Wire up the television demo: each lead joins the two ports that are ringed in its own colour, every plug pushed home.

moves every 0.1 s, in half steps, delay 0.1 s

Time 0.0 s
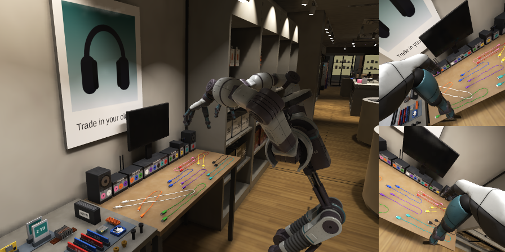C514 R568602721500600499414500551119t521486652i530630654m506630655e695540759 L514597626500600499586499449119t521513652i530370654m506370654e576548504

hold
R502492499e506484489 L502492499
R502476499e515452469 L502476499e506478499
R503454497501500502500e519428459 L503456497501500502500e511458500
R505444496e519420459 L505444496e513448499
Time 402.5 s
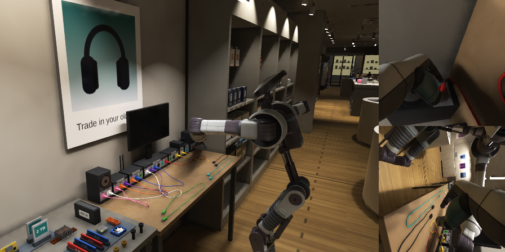C514 R608680794426566493499488401016t521533653i523584655m509554592e746600811 L514702843443568546445510417019t523470653i523417654m509446588e517617696

L505470487500492500500t496503501m500500503
L511454476499482498500t496501500
L515452463498468496500t500497500
L512460453498456496500t502494500m500500502e490486487
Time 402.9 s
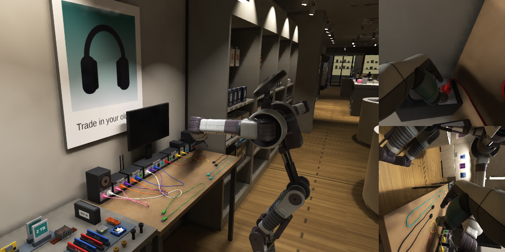C514 R607680794426566492499488401016t521533653i523584655m509554592e746600811 L515697840440568542451510414022t519473654i523417654m509446591e515614694

L508470448498448496500e497492497
L505478450498446496500e505500507
L502486454498446496500t501499500e511506515
L500492454498446496500e514508522
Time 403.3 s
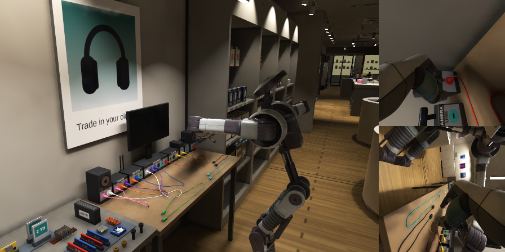C514 R608680794426566493499488401016t521533653i523584655m509554592e746600811 L517690829432571519484511402016t521468654i523417654m509446593e514613692

L499498452498444496500e517514525
L495498454500444496500e520514526
L495498454500444496500e522520525
L495502454501444497500e521550519
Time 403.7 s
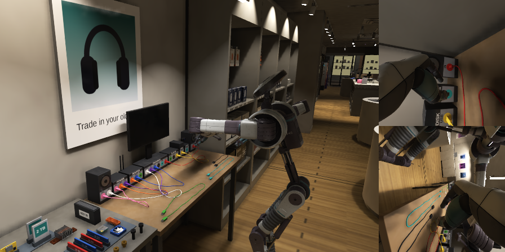C514 R607680794426566493499488401016t521533653i523584655m509554592e746600811 L516689818433573492524511403016t521468654i523417654m509446593e517615696

L491500454501446497500e521576513
L490504452501446497500e526586509
L490504452501444497500e528568514
L492506456501446497500
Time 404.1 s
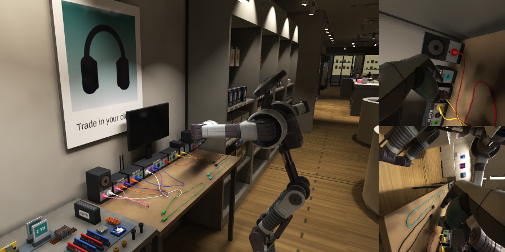C514 R607680794426567493499488401016t521533653i523584655m509554592e746600811 L515689806443576468559511420016t521468654i523417654m509446593e521629698

L494510461499454498500
L493510468500464500500
L493516475500472500500
L497514482500480500500
